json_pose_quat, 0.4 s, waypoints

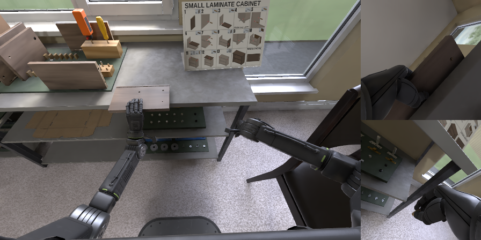R 514 -287 603, 0 1 -100, 94 -34 0, 0, tips 13 33 104, 20 46 105, 5 44 105, -8 34 50, -18 34 45. L 588 151 756, 99 1 15, 15 13 -98, 8, tips 15 -30 103, 18 -51 106, 3 -50 106, -10 -53 103, -25 -53 92. Base. Head -2 52. Camera 128 -3 1222, 61 -2 -79, -4 -100 0
{"right": {"position": [0.514, -0.287, 0.603], "rotation": [0.003, -0.820, -0.573, -0.002], "gripper": 0.000, "thumb": [0.013, 0.033, 0.104], "index": [0.020, 0.046, 0.105], "middle": [0.005, 0.044, 0.105], "ring": [-0.008, 0.034, 0.050], "little": [-0.018, 0.034, 0.045]}, "left": {"position": [0.588, 0.151, 0.756], "rotation": [0.570, -0.433, 0.488, -0.499], "gripper": 0.008, "thumb": [0.015, -0.030, 0.103], "index": [0.018, -0.051, 0.106], "middle": [0.003, -0.050, 0.106], "ring": [-0.010, -0.053, 0.103], "little": [-0.025, -0.053, 0.092]}, "base": [0.000, 0.000, 0.000], "head": [-0.035, 0.907]}

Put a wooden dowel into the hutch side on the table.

{"right": {"index": [0.020, 0.045, 0.105], "middle": [0.005, 0.045, 0.104], "ring": [-0.008, 0.035, 0.051], "little": [-0.018, 0.034, 0.046]}, "left": {"position": [0.588, 0.151, 0.748], "rotation": [0.571, -0.433, 0.489, -0.498], "gripper": 0.000, "thumb": [0.022, -0.074, 0.068], "index": [0.016, -0.019, 0.088], "middle": [0.005, -0.029, 0.095], "ring": [-0.010, -0.052, 0.103], "little": [-0.025, -0.052, 0.092]}, "head": [-0.037, 0.907]}
